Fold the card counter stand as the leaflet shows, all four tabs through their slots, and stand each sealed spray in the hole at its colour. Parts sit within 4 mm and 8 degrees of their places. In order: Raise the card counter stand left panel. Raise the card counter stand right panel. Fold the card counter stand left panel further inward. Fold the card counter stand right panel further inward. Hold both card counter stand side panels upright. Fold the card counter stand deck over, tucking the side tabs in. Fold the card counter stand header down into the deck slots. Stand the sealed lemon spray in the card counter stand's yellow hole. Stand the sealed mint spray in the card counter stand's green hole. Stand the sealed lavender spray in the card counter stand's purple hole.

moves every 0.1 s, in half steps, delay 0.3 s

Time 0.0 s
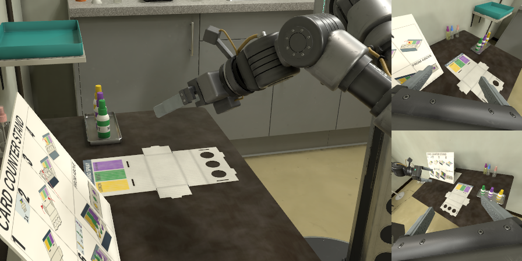C524 R513547575453554430419506559110e547503685 L493584465431556546561512578110e586570401

hold
B500500504
B501500515
B503500529
L500500497 B505500543
R498500497 B505500554
L500502497 B506500564
L503500498 B507500569
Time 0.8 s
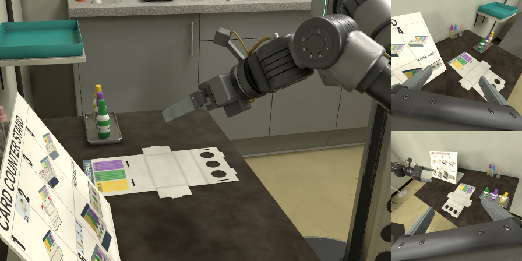C524 R511547569458554428416506554110e541503682 L498584459428556541557513581110e592570400

R502500499 B507500573
B507500572
B507500569
B506500563
B505500555
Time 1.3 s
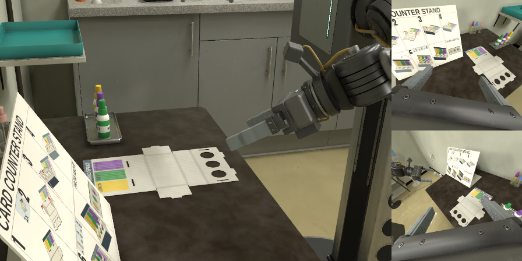C524 R507547542477554419405506531110e508503661 L522584432420556522534512593110e627571400

B504500544
B503500530
L497500502 B502500517
R498500504 L495500504
hold
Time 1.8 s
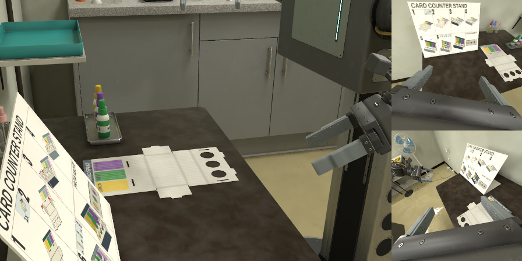C524 R509547522494555416401506512110e484503635 L545584417417556506515512598110e658571407

hold
hold
hold
R492518503503498500480 L489526508500500500480
R483536507507496503500 L475552520
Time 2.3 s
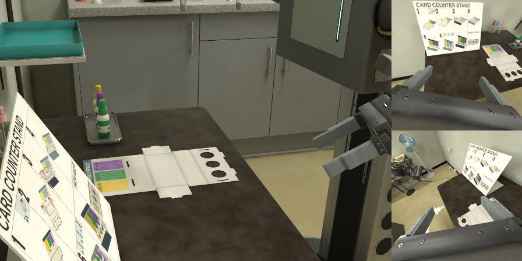C524 R509547519496554416401506509110e481503631 L548584416417556503512512598110e661570409

R475550510511494502500 L461568531
R473558510511492502500 L452576539
R473560510511492502500 L451568545499504498500
R475556510511494502500 L454554546499506498500
R477554509511494502500e491526501 L458542545498510497500
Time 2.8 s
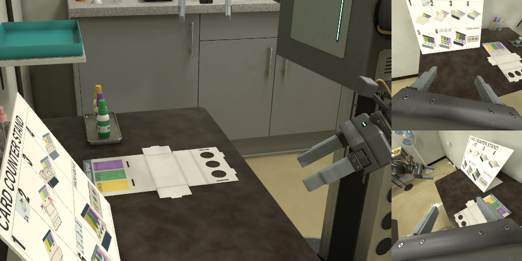C524 R505555521498559419400504506090e479508632 L542596421417556504513512598090e659572408

R479550508511492502500 L463534541497518492500e436506477
R477548509511494502500 L465528540495522489500e429540487
R475552510511494502500 L461526548493526487500e413572499
R472562513511492502500 L452524559492530486500e385570501
R468568513512492503500 L446520566492534486500
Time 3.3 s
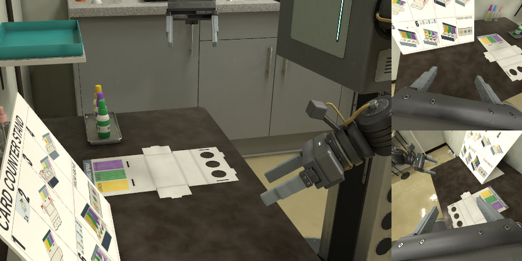C524 R499570523502567426400503499090e476517633 L530609432421560510523514596090e645571401

R466570515514492502500 L445514567491534484500
R468568513514492502500 L446510566493534483500e365504501
R469568512514492502500 L448506565493534483500e371478499
R471568514515492504500 L451502565491534484500e376464503
R471568514514490505500 L451500565491534484500e379460510
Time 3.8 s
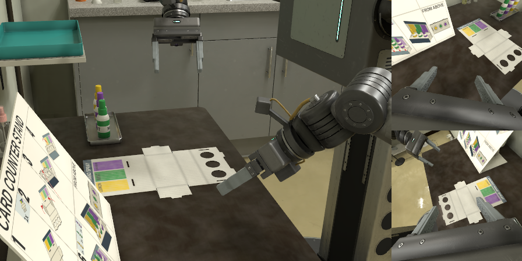C524 R491585526506575434400501493090e474526632 L518614447433569525549516586090e615586401

R469568512512490503500 L450500563491532484500e382456518
R469568512514492502500 L451500565492532486500e387454527
R474568511514492502500 L451502565492534486500e390450535
R481568511512492503500 L451504562492534486500e393440540
R486564508512494503500 L456518556492532486500e404444545
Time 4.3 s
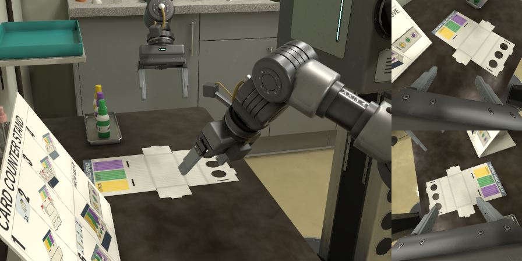C524 R482606530509583446401500483090e472534629 L503615466456581538577512562090e581577404

R490560507512494503500 L462538550492532486500e416458551
R495548504510494503500 L476552532492530486500e434468545
R500540503508496501500 L491554514495524489500e455476533
R500524500 L498538504495516494500e477488519
R500510500
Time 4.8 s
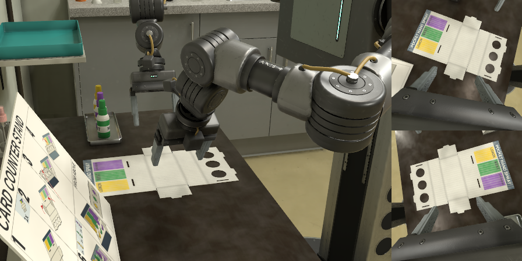C524 R478623532511589456403500476090e470541621 L491621481482589542594503535090e554564415

L503502500
hold
L501500502
hold
hold
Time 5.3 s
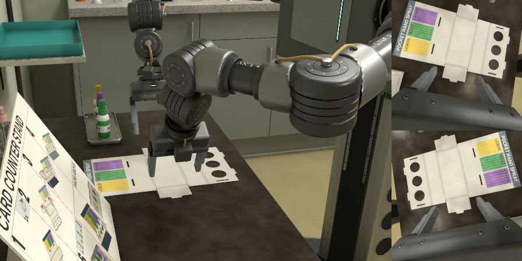C524 R477628532511591459403500475090e469543619 L491628482490591541597500525090e548561420

R501504502 L500504500
R500526503 L498528501
R498548501 L498552501
R497552500 L499554498
R500544500 L499544498
R501530502 L500528500
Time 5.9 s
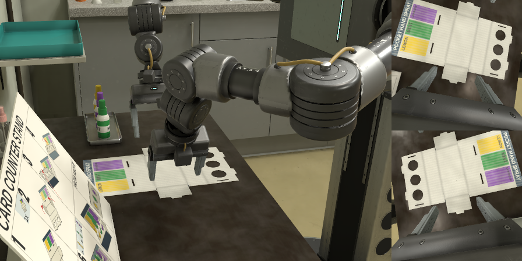C524 R478632533511591459403500475090e469545619 L491632483490591541597500525090e548562420

R500514500 L501514502
L500506500
hold
hold
R500504500500500500476 L500504500500500500476
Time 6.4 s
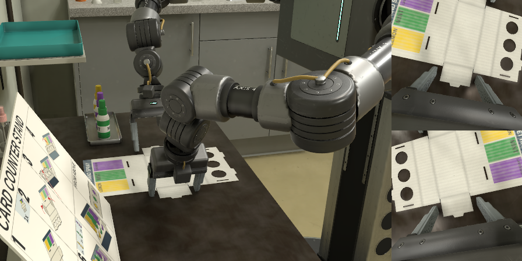C524 R477640533511591459403500475090e469552618 L490640482489591541597500525090e548568422

hold
hold
hold
hold
hold
R500502500503500500494 L498504501497500500494
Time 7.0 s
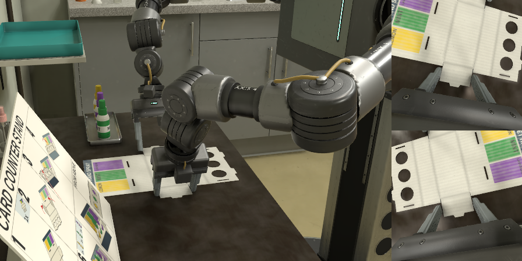C524 R477640533511590459403500475073e469552618 L491640483489591541597500525070e548568422

R499500496515500504500 L500500503485500496500
R501494494529500506500 L497496507473500493500e454462538
R501488492530500508500 L497490510470500492500e445446547
R502484486525498507500 L497484512474502494500e451442545
R506482481514498505500 L496480518488502497500e468456531
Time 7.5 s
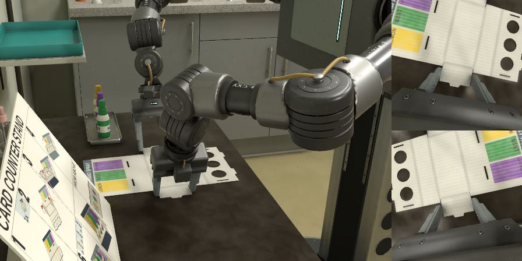C524 R477640533509593463403500475070e469550614 L491640483491593536597500525070e546567423

R508478477 L495478524e484474516
R509478471490500497500 L494480529511500502500e498492501
R509482469482500496500 L492482530518500504500
R507490475485500496500 L495490524
R503500488
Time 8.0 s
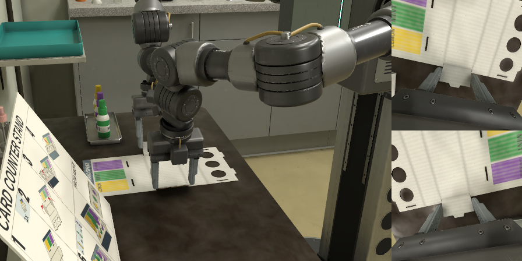C524 R478636531504599483403499475070e469542598 L490636484496598517597500525070e536554432

R499510506 L502508496
R497516520498500497514 L506516481503500500514
R495518521 L506516481
hold
R500502500500500500500 L500502500
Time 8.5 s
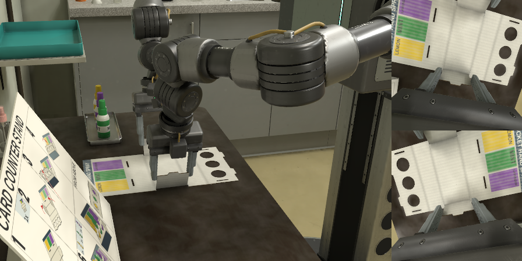C524 R479633528506597475403499475070e468542601 L489634487494597524597500525070e537554431

hold
hold
hold
R500500503
hold
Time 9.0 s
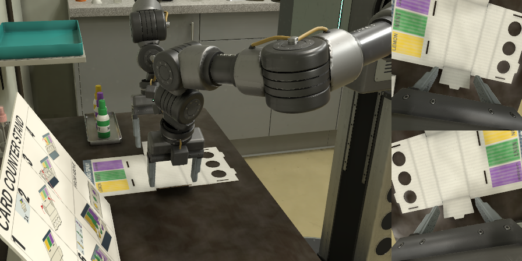C524 R478636530507597475403500475084e468544603 L490636485494597525597500525084e539556429

hold
hold
hold
R509500464488500497500 L506506478
R519500430474500494500e501524494 L511514457
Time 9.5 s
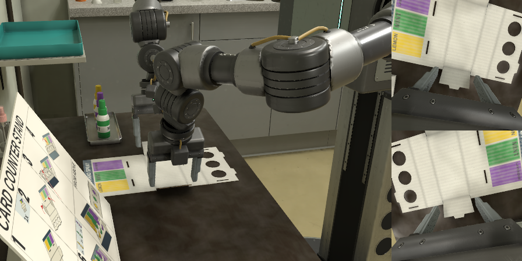C524 R478636530507597475403500475084e468544604 L490636485494597525597500525084e539556429

R520506429471500494500e501534502 L514518451499500498500
R513512446474500494500 L513516453497500500460
R506520471482500496500 L507510473497500500460
R503524490 L501502494500500500460
R502518499 L497500512500500500469
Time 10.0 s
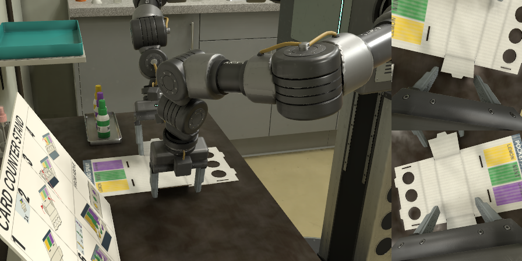C524 R481637518510591460403500475084e469548603 L492639477494597524597499525084e542557425

L495498521
L494492522
L494484522
R500508500500500500500 L492480530
L490482537
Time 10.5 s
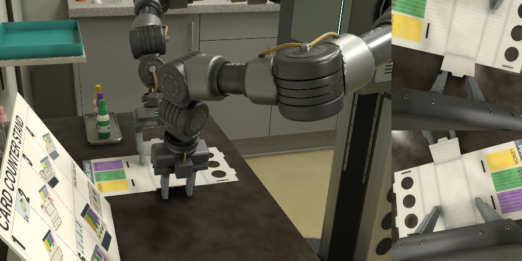C524 R482640516512588454403500475084e469554604 L492639477494597523597500525041e543557425

L489490533506500501500
L491496526512500503500
L493502525519500506500
L492506530525500507500
L489506543526500506500
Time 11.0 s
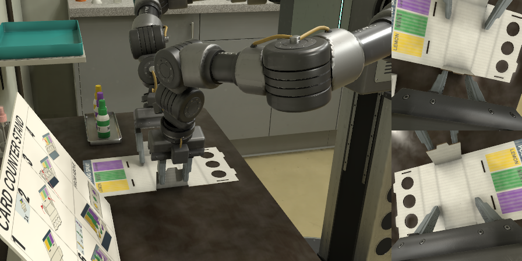C524 R482640516512588454403500475084e469554604 L490635485494596526597500525041e539556429

R500504503503500500460 L486506549524500505500
R497482512506500501460 L488514538
R494458529511500502460 L494518519504500502500
R484450561515500504460 L499514506
R478460590519500506474 L501508502
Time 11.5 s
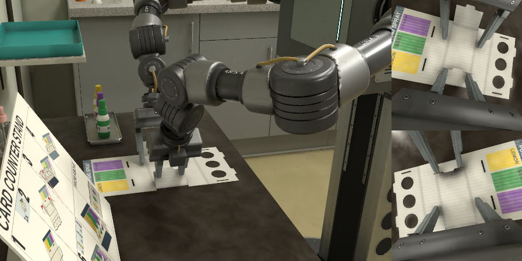C524 R482639516512589456403500475084e469554604 L487637495489589545597500525041e542563427

R473482603519500506500
R475504599518500504500
R484536566517500503500
R491558526514500502500e498516480
R503546488e494516457
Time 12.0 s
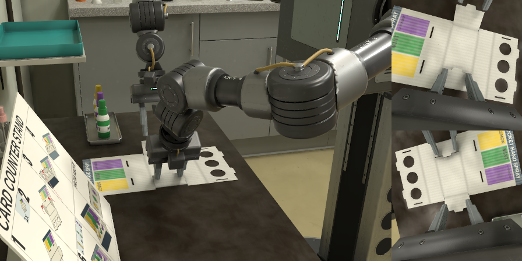C524 R476631536507595469403499475042e469542614 L487639497488588545597500525041e542565428

R510516466504500502500e497508455
R508494467
R506482471500500500500
R508480467
R510482463 L502504499
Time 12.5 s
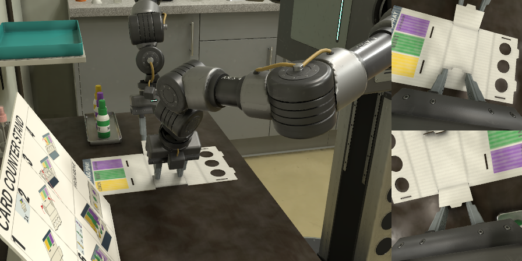C524 R476639538506597477403500475042e468545610 L487639497488588545597500525041e542565428

R509490464494500499500
R506496471488500497500
R507502475481500494500
R509506471475500493500
R510506459474500494500
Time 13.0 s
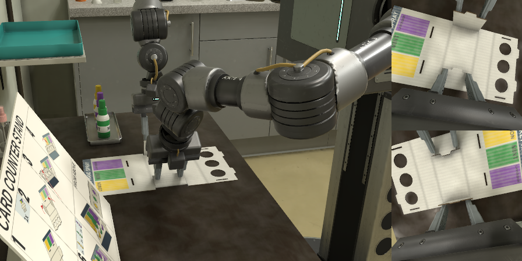C524 R478635529506596474403500475042e468543603 L487639497488588546597500525041e542565428

R513504449476500495500
R510512463
R504520482494500499500 L500502497
R501516494 L503492488
R500508500 L505480476
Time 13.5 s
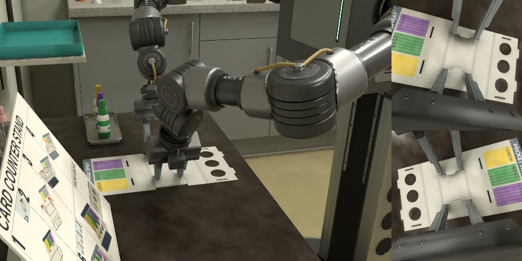C524 R481636519511589456403500475042e469551608 L487639497488588545597500525041e542565428

R500506500 L510476463
L512480455
L512480452
L511474457500498500500
L504476475500484497500
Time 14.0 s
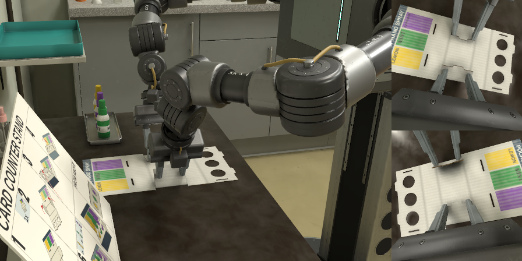C524 R481638518512588454403500475042e469554607 L488635491488588545597500525041e544563424

L497484492500472497500
L497494500499478498500
hold
hold
L497494500500486500500
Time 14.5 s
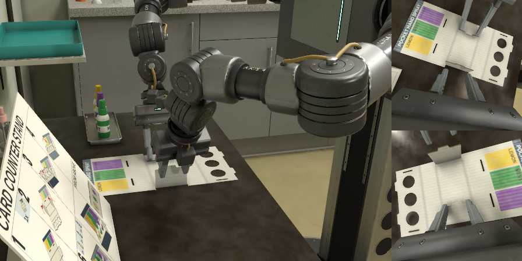C524 R481638518512588454403500475042e469554607 L490630484484588544593499536041e550560418

L496488501499470498500
L496488501499462498500
L496488501500462497490
L497488500499462496500
L496488501498462497500
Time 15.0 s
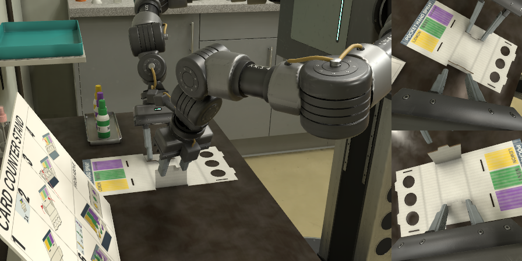C524 R481638518512588454403500475042e469554607 L489628484477589539585499552041e551560417

L495490504499462498500
L498490504499464498500
L498490504498464497500
R501504502 L496492505498462497500
R498492511 L497494507498462497500e474476521
